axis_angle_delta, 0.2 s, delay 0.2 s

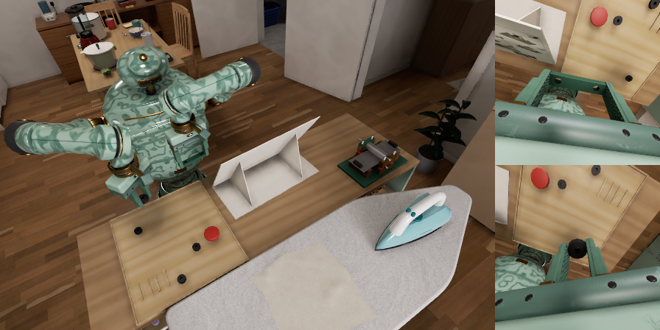R 520 -164 290, -1 0 -100, 60 -80 0, 27. L 452 17 295, 0 -1 -100, 12 -99 1, 79. Base. Camera 1093 -106 889, -63 30 -72, 49 87 -6

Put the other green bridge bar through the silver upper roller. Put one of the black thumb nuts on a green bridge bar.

right position: 0.2 3.4 3.9; rotation: 0.01 -0.04 1.00 8.1; gripper: 0.0
left position: 5.1 7.7 2.7; rotation: 0.03 0.02 -1.00 3.2; gripper: 6.9
base: 0.0 0.0 0.0
